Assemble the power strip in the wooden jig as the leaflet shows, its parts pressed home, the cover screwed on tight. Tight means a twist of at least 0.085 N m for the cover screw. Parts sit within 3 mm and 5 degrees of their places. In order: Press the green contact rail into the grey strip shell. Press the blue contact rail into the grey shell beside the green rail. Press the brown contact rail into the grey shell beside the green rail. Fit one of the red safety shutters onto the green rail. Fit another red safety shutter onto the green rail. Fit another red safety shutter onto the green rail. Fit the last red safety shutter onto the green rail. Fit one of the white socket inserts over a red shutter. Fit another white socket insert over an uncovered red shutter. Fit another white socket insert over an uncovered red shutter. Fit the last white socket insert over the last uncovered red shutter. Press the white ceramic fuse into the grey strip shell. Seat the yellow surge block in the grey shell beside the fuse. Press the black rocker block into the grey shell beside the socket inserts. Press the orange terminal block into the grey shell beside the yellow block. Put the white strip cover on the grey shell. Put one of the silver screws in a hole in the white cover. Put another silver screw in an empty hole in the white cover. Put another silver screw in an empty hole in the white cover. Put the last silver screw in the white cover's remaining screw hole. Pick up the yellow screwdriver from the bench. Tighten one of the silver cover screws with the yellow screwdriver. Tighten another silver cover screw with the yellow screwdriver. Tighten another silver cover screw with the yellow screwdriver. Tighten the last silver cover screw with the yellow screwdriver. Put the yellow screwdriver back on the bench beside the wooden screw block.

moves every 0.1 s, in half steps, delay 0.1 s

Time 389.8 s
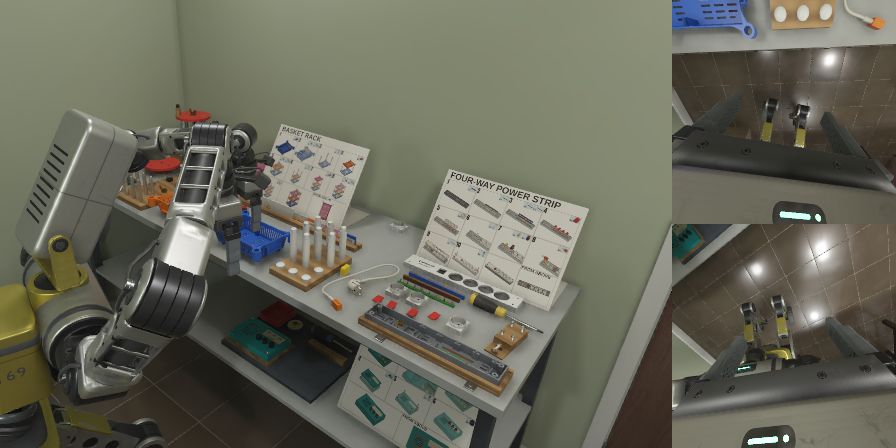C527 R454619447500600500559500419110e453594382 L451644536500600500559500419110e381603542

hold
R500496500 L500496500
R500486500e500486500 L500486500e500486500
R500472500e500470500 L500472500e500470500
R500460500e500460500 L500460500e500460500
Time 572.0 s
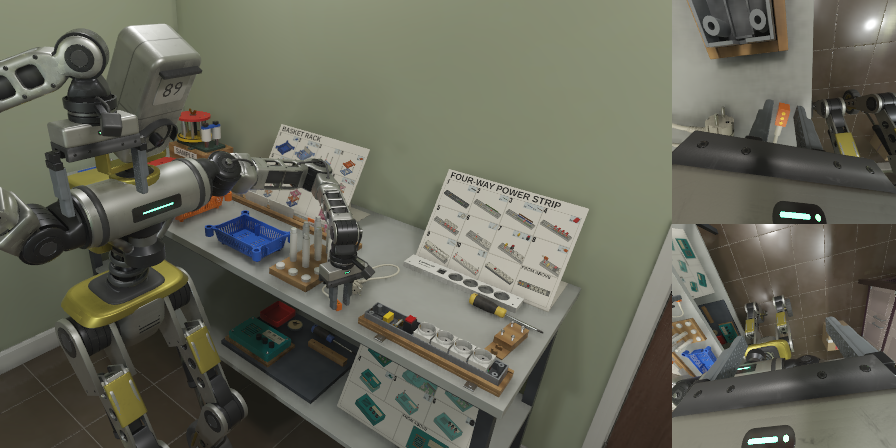C527 R417584428500600500439500421110e354560412 L515697520500600500415500447030e494631588

hold
hold
L500500500500500500470
hold
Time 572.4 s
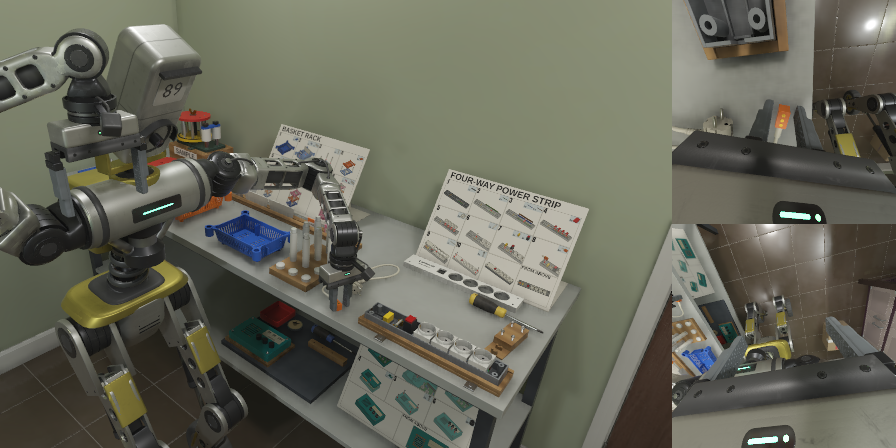C527 R417584428500600500439500421110e354560412 L515697520500600500416500446019e494630588

hold
hold
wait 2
L502486500500498500500
L510470496500496500500
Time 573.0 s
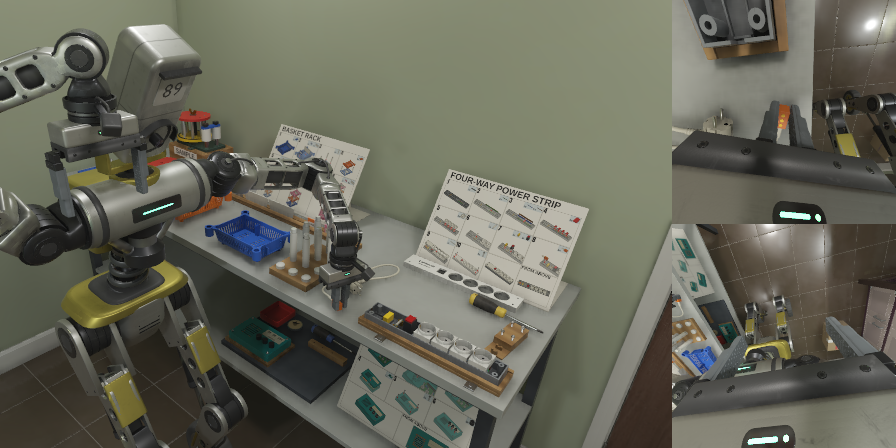C527 R417584428500600500439500421110e354560412 L515696520500600500416500446015e494630588

L528458487500488500500
L549456480500478500500
L566462473500472500500
L578472467500468500500
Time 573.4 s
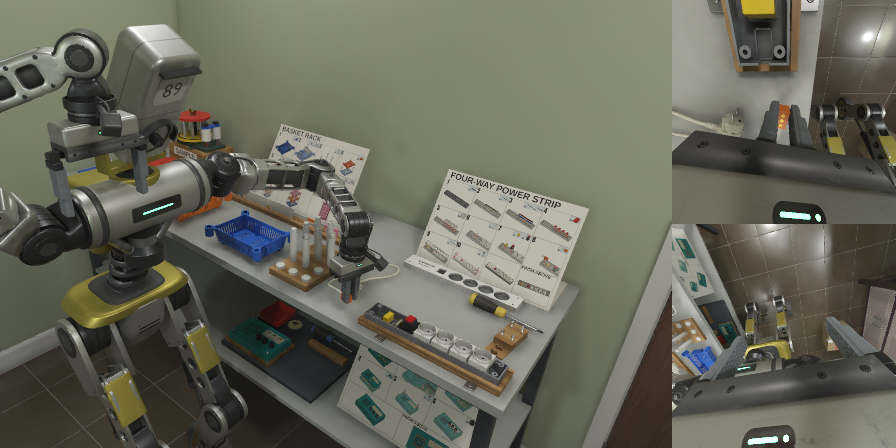C527 R417584428500600500439500421110e354560412 L525687516500600500425500434015e498631583

L578486467500470500500
L570498470500476500500
L553506479502486498500
L534508486502492498500
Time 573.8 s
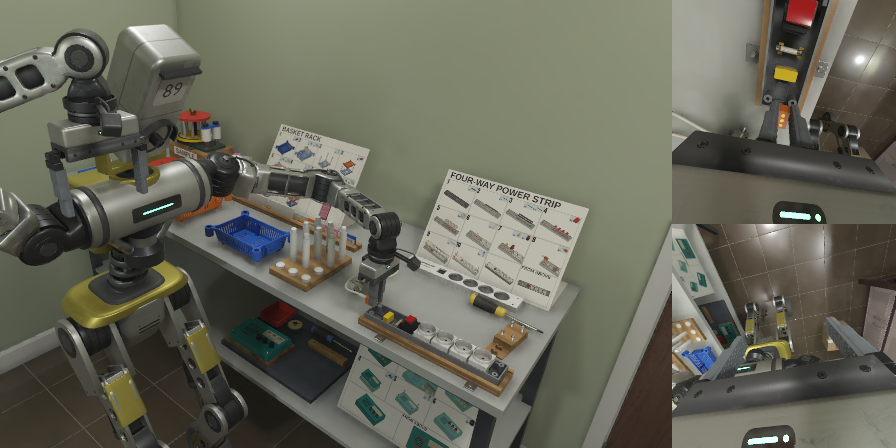C527 R417584428500600500439500421110e354560412 L539685509499600500437500422015e503634571

L515506495
L504502499
hold
hold
hold
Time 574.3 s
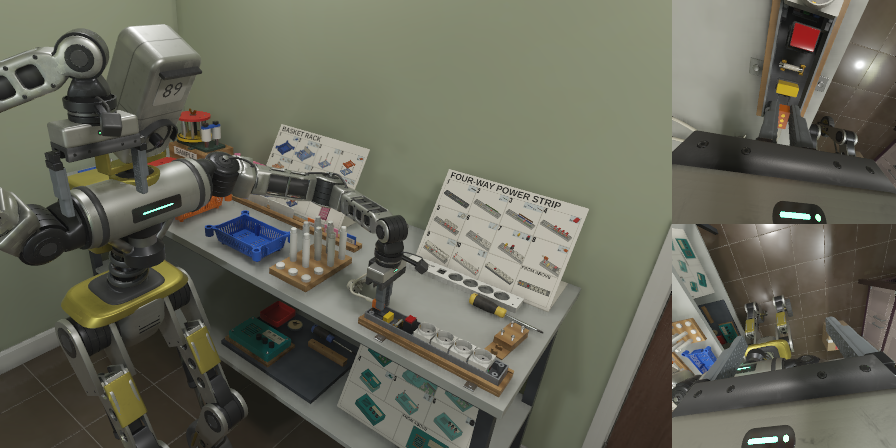C527 R417584428500600500439500421110e354560412 L541686508500600501439500421015e503634569

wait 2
L502510500495502495500
L504520497492502491500
L502522500495502493500
L502520500497502496500
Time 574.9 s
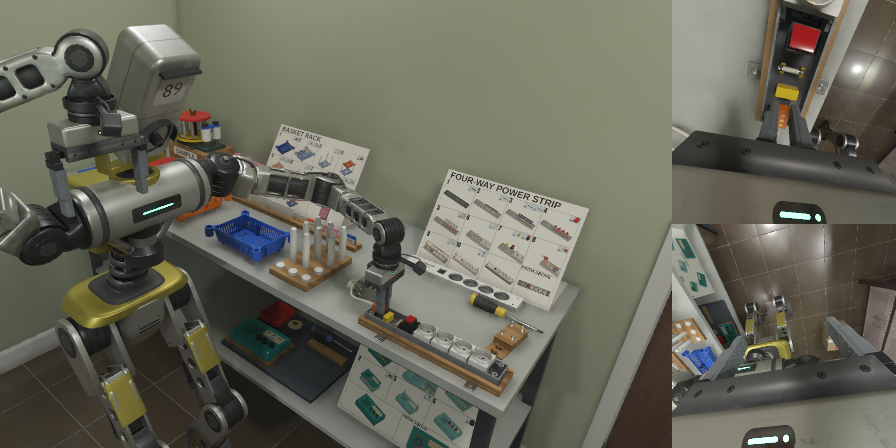C527 R417584428500600500439500421110e354560412 L542689508504600497438500422015e502635572

L500518500
L498514500
L496506503
L493502505
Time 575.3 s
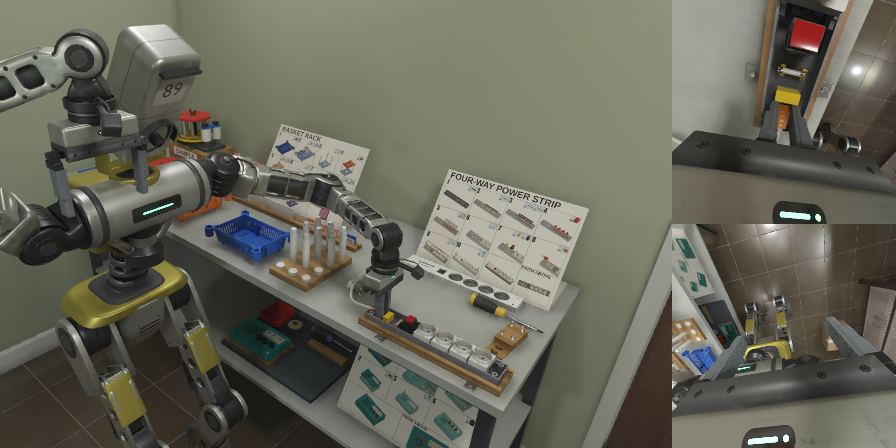C527 R417584428500600500439500421110e354560412 L541692508504600496437500422015e502636572

L495502505
L496506503503500504500
L498508500505500507500
L500510500508500511500
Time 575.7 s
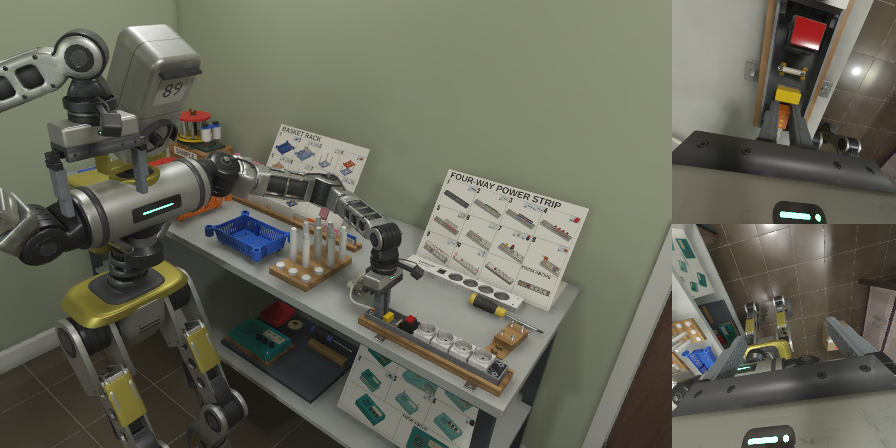C527 R417584428500600500439500421110e354560412 L541693508503600497437500422015e502636571

L500506500
hold
hold
L500506500
L500510500
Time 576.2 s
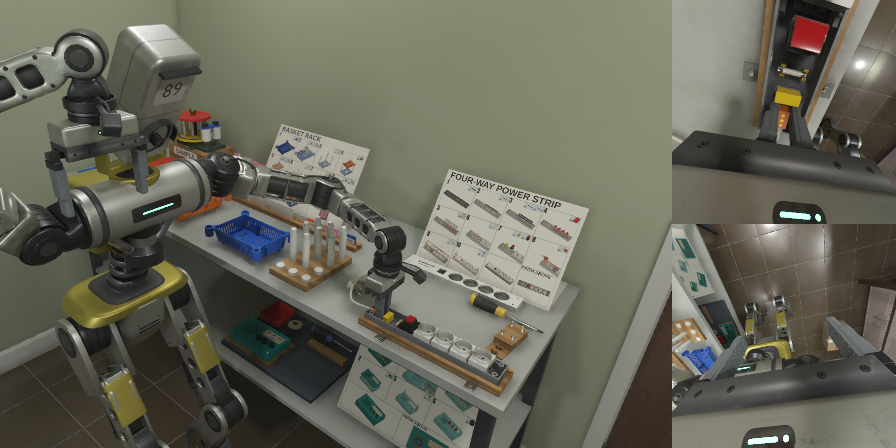C527 R417584428500600500439500421110e354560412 L541693508500600500437500422015e503637569

L500514500
L500516500
L500518500
hold
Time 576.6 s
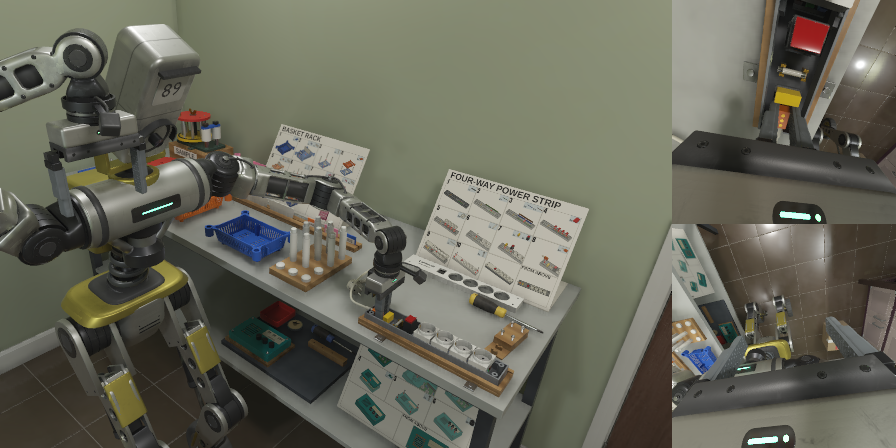C527 R417584428500600500439500421110e354560412 L541693508500600500437500422015e503637569

hold
L500510500
L500504500500500500510
L500504500500500500509
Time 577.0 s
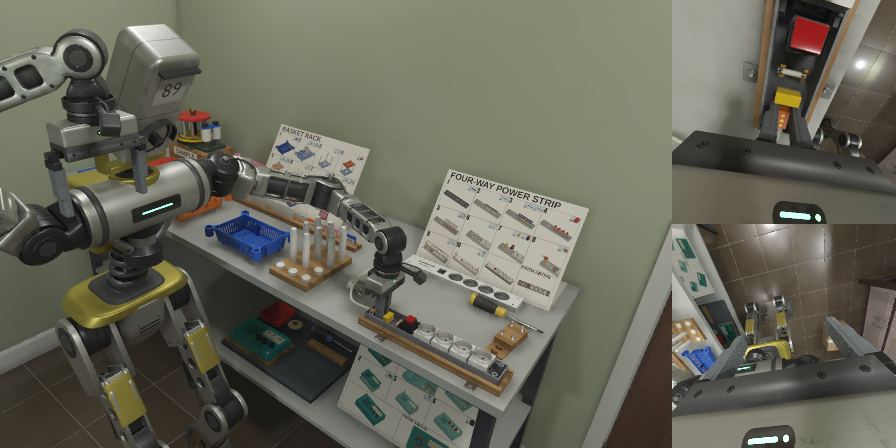C527 R417584428500600500439500421110e354560412 L541694508500600500437500422025e503637569

L500500500
hold
hold
hold
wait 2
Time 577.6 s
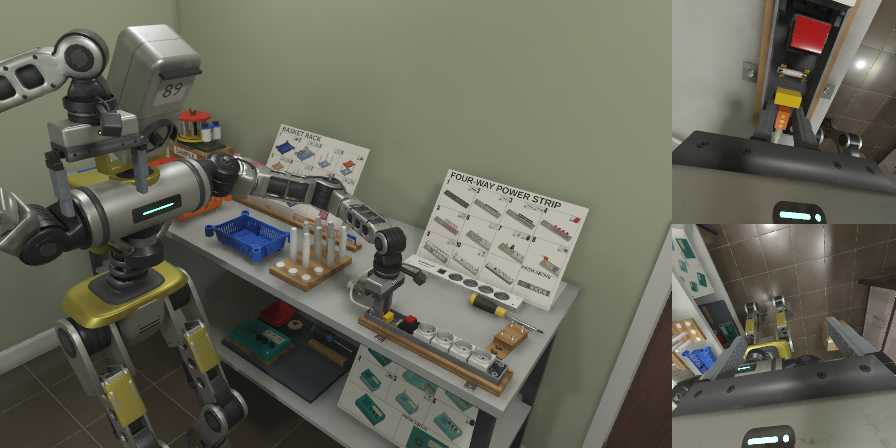C527 R417584428500600500439500421110e354560412 L541694508500600500437500422024e503637569

L500484500
L500468502
L500458512
L501456528500500502540
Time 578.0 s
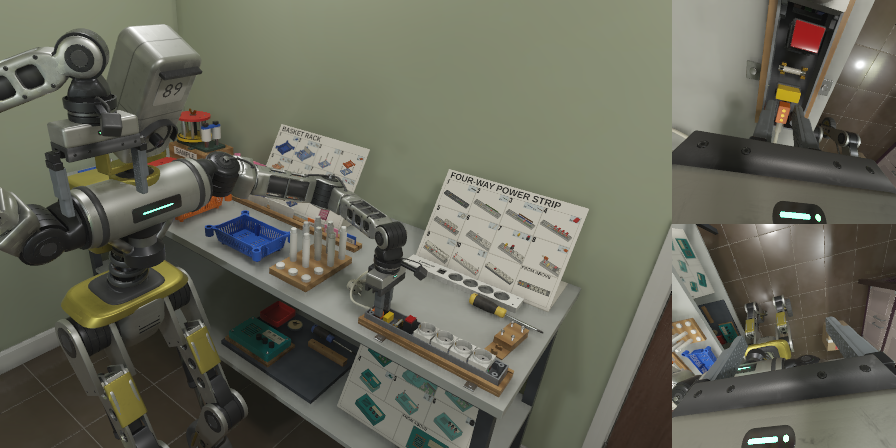C527 R417584428500600500439500421110e354560412 L541688509500600500437500422024e503635570

L502458560503500504540e489468542
L503466589503500506531
L502476605503500506500
L502484609505500505500
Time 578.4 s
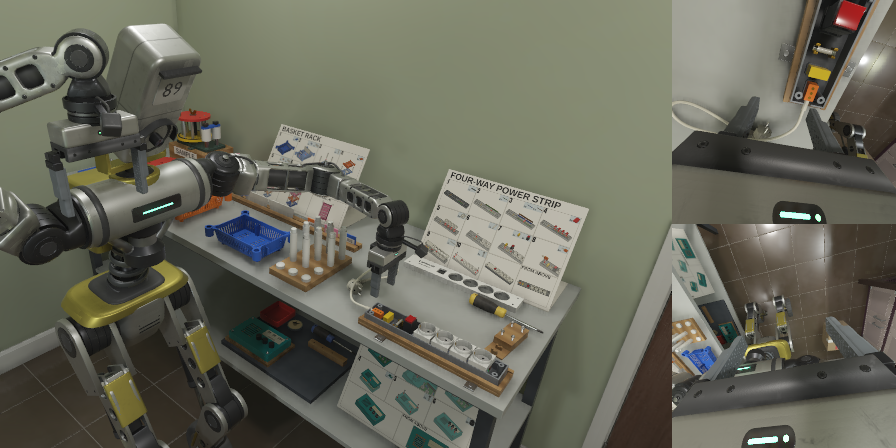C527 R417584428500600500439500421110e354559411 L542681527497600502437500422066e499629582

L503490611505500505500
L503494611505500505500
L503498611503498506500
L503500611503498506500
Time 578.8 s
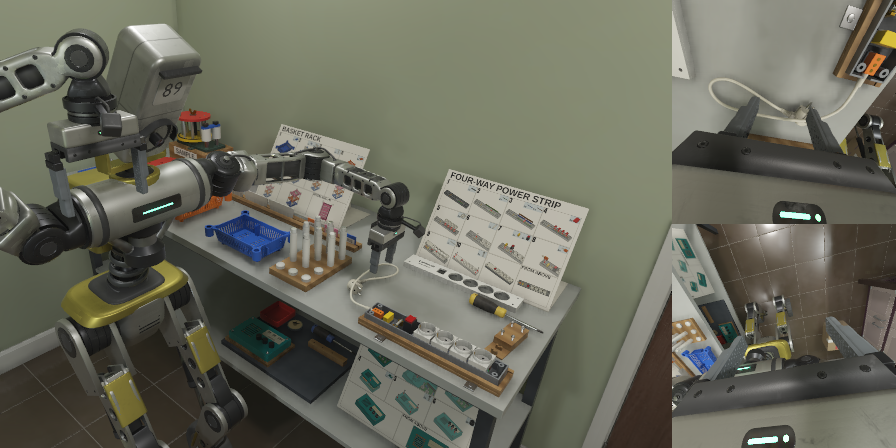C527 R417584428500600500439500421110e354559411 L543679551493600505438499422066e491622594

L503504611505500503500
L502506609505500503500
L503508603503500504500
L503508593503500504500
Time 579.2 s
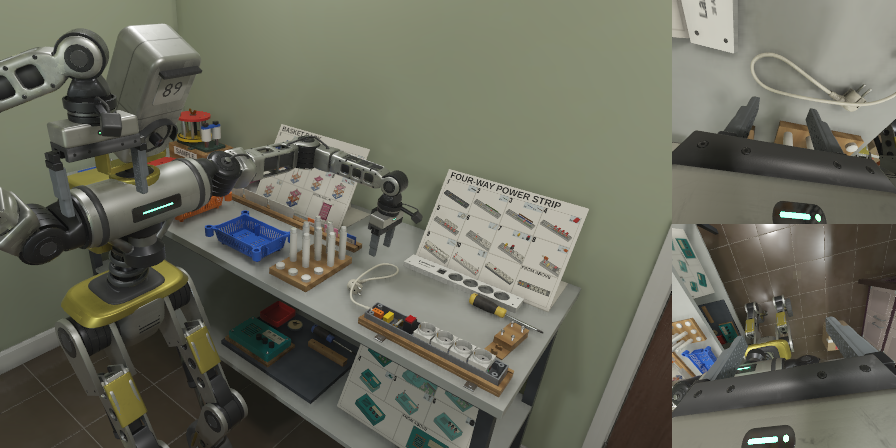C527 R417584428500600500439500421110e354559411 L544680575490599507438499422066e485617601

L502508571
L502508546
L502504522
hold
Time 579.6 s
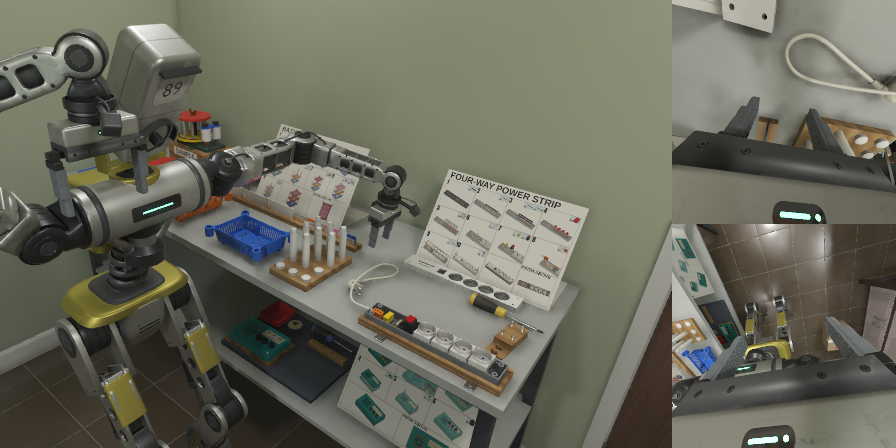C527 R417584428500600500439500421110e354559411 L545682586490599507438499422066e483615603

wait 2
B502500500
B510500500
B522500500
B535500500
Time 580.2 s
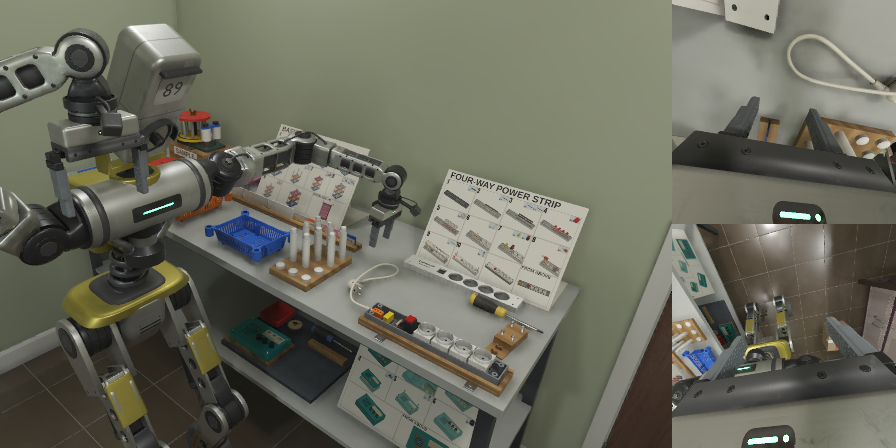C527 R419584427500600500439500421110e357559409 L547681584490599508438500422066e486615600

L502502498 B545500500
B553500500
B559500500
B563500501
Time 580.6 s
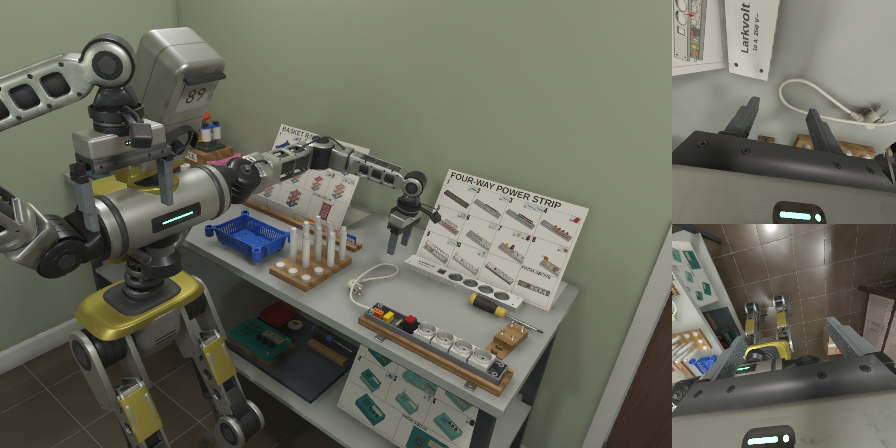C527 R435584414500600500439500421110e375559395 L563682572490599508438500422066e504615587

B565500501
B565500500
B562500500
B556500500
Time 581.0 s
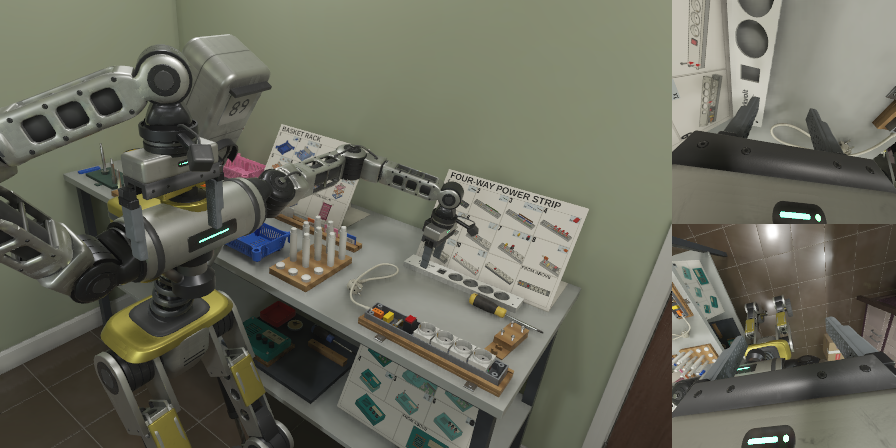C527 R458584396500600500439500421110e397559378 L585682554490599508438500422066e526615569

B549500500
B541500500
B530500500
B519500500
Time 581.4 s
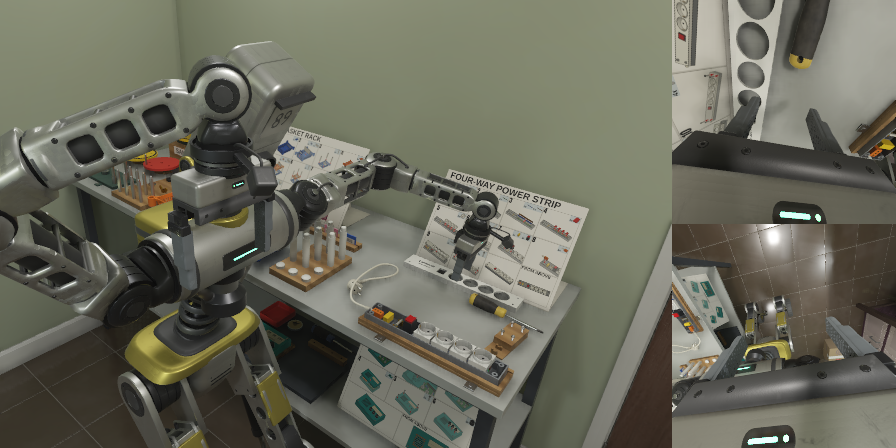C527 R475584384500600501439500421110e412559366 L602682542490599508438500421066e540615558

hold
hold
hold
hold
